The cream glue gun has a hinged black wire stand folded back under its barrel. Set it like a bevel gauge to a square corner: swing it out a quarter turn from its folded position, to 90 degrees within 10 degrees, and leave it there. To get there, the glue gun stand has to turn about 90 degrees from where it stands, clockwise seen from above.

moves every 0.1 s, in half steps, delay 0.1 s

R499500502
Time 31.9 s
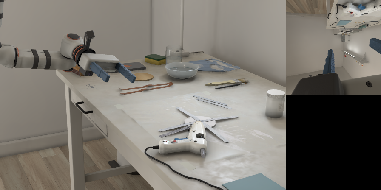C519 R475606588560530425571523566096e381585605

R499498502
hold
Re500510500
Re499518502
Re499522502
Re499522502
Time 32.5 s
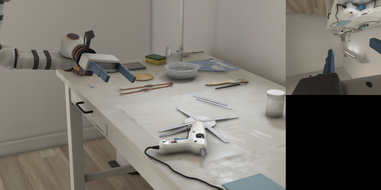C519 R475606588560530425571523566096e381587606

Re499526502
R499498502e501530503
Re500534504
Re502538505
Re504540506
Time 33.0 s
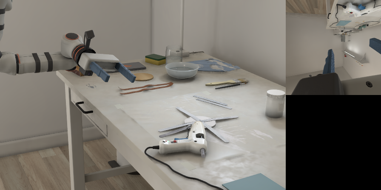C519 R475606588560530426571523566096e381595606

Re506540507
Re508540508
Re509542508
Re511542509
Re511542509
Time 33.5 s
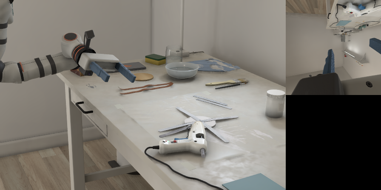C519 R475606588560530426571523566096e382608609

Re513542510
Re515542511
Re517542512
Re519542513
Re520542513
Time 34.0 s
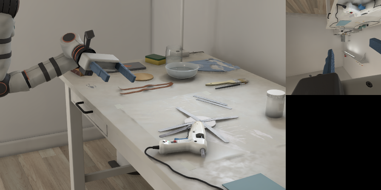C519 R475606588560530426571523566096e385618612

Re522542514
Re520536513
R499500502e518528510
Re513522506
Re511516505
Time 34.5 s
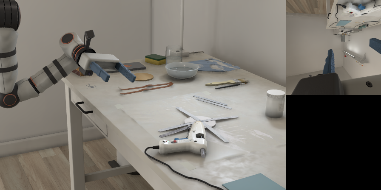C519 R475606588560530426571523566096e391628616

R499500502
R499502502e504508502
hold
R499500502
hold
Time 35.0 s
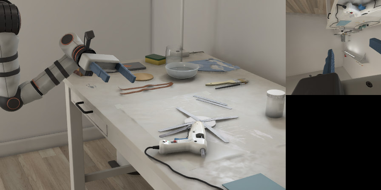C519 R475606588560530425571523566096e392631617

hold
R517512505512508497460
R539526511529518493460
R558538517543524491460
R568546519552530490460
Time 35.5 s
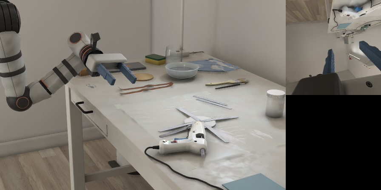C519 R481610589554539425578511562058e400631616

R568546519555534489466
R567544521558534488500
R565544520558532486500
R564542517558532486500
R563540517558532486500
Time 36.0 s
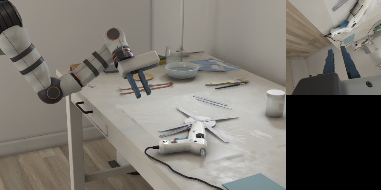C519 R502624594536574443593474525022e429621612

R561536516558532486500
R561532516559532485500
R560530513559532485500
R556526512558534486500
R554520511557534486500
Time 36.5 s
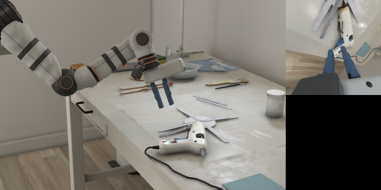C519 R518633597532591475591463481022e439613605

R546514509550528485500
R538508508541522487500
R526504505530516491500
R517502505520512494500
R509502504511506496500
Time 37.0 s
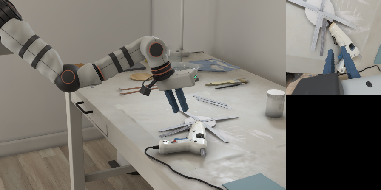C519 R528636598537593503580470447022e443607596

hold
hold
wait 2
R497498501
R495498502
hold
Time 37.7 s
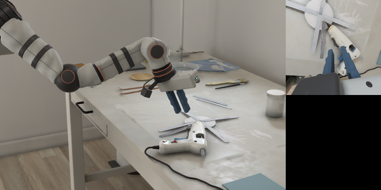C519 R529636599538592505578471445022e444607595

hold
hold
R506516501
R515532500
R517538501499502497500
R517536501
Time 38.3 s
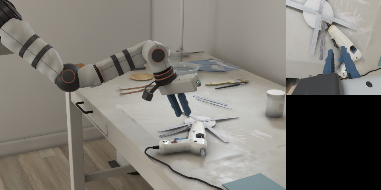C519 R531640599538592505579471445022e444607597

R513528499
R511520500
R506514501
R504510500
R504506500
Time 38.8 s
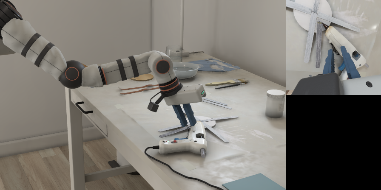C519 R535648599539592504578470445022e446605601

R502504501
hold
hold
R497498501501500498478
hold
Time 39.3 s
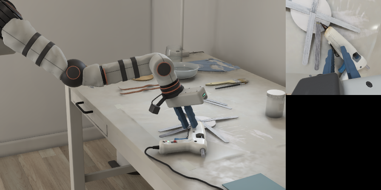C519 R536649599539592504578470445022e446605601

hold
hold
hold
hold
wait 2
R495498502503510503500
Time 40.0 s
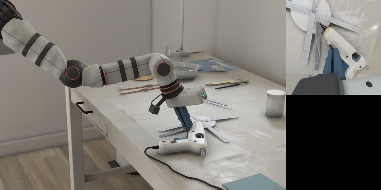C519 R536649599540592505577469445003e446605601

R494498504506518507500
R494498504506526507500
R491498505506532507500
R490498507507534505500
R492498508507534505500
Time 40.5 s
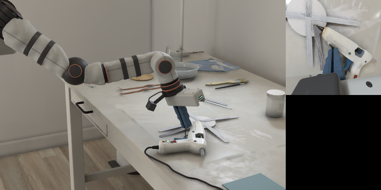C519 R535649599535594501564476427003e448604603

R492498508507536505500
R492498508507536505500
R492498508507534503500
R492498508507534503500
R494498508507534503500
